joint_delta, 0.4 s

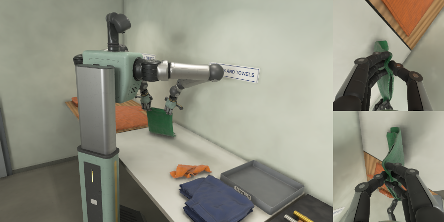R joints 99 71 -124 135 -33 -27 -38, 467 -204 228, 48 34 -81, -88 17 -45, 3, tips 0 -10 145, 23 2 145, 0 11 148, -23 -4 144. L joints 106 -4 -118 115 -72 -23 30, 464 -31 229, 49 1 -87, 87 2 49, 3, tips 0 8 143, 23 -7 144, 0 -13 146, -23 -6 145. Torso joints 864. Base. Camera -1009 -755 722, 89 35 -30, 37 -93 5

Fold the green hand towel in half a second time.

R488505495507479517515497t500515493i500495498m500488495r500497499 L478504506504509525495497t500491496i500502499m500509497r500501500 B500500500
